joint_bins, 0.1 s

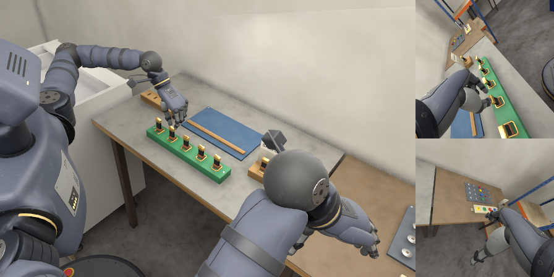R joints 118 54 -84 86 -95 89 -148, 579 -320 333, 0 0 -100, 100 0 0, 96, tips 15 -12 123, 21 106 124, 4 106 125, -13 107 122, -28 104 102. L joints 87 91 -81 122 108 -61 -24, 410 317 107, 1 0 -100, -60 80 0, 4, tips 15 -33 124, 16 -60 125, 6 -44 72, -10 -40 66, -22 -39 59. Torso joints 567. Base. Camera 313 -547 802, 19 73 -66, 97 -22 3

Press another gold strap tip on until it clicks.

128 128 128 128 128 128 128 255 128 128 128 128 128 128 128 128 128 128 128 128 128 128 128 128 128 128 128 128 128 127 11 128 128 128 128 128 128 128 128 129 128 128 128 128 128 128 128 128 128 128
